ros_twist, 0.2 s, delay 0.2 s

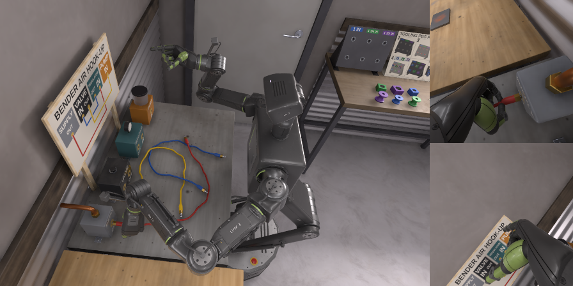R 488 -165 1352, 74 67 5, 66 -74 11, 72, tips 15 -12 123, 15 105 124, 6 44 74, -10 40 66, -22 39 60. L 554 303 918, 32 -32 -89, 11 -92 37, 0, tips 18 -37 106, 19 -55 108, 6 -46 62, -10 -43 56, -22 -42 51. Base. Camera 277 685 1911, -2 -64 -76, -99 -7 9

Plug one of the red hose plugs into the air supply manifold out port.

right_twist: {linear: {x: 0.000, y: 0.000, z: 0.000}, angular: {x: 0.00, y: 0.00, z: 0.00}}
right_gripper: {position: 0.071}
right_thumb: {thumb_x: 0.000, thumb_y: 0.000, thumb_z: 0.000}
right_index: {index_x: 0.000, index_y: 0.000, index_z: 0.000}
right_middle: {middle_x: 0.000, middle_y: 0.000, middle_z: 0.000}
right_ring: {ring_x: 0.000, ring_y: 0.000, ring_z: 0.000}
right_little: {little_x: 0.000, little_y: 0.000, little_z: 0.000}
left_twist: {linear: {x: 0.012, y: -0.001, z: -0.001}, angular: {x: 0.00, y: 0.00, z: 0.00}}
left_gripper: {position: 0.000}
left_thumb: {thumb_x: 0.000, thumb_y: 0.000, thumb_z: 0.000}
left_index: {index_x: 0.000, index_y: 0.000, index_z: 0.000}
left_middle: {middle_x: 0.000, middle_y: 0.000, middle_z: 0.000}
left_ring: {ring_x: 0.000, ring_y: 0.000, ring_z: 0.000}
left_little: {little_x: 0.000, little_y: 0.000, little_z: 0.000}
cmd_vel: {linear: {x: 0.000, y: 0.000}, angular: {z: 0.00}}
